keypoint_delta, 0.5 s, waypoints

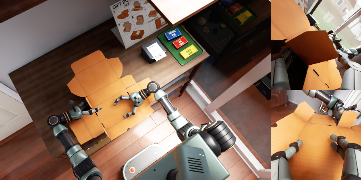R -78 1204 317, -81 35 -47, -58 -40 71, 77, tips 0 -46 145, 12 47 147, -12 49 146. L -226 1164 338, 85 19 50, 49 -65 -59, 106, tips 0 62 146, 12 -61 147, -12 -61 147. Base. Camera 2089, 1 94 34, 100 -1 0

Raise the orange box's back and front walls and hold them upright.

R488514514517477472508538497t500498500i500500500m500498501 L502483497512495436522508491t500540480i500450472m500458481 B500500500
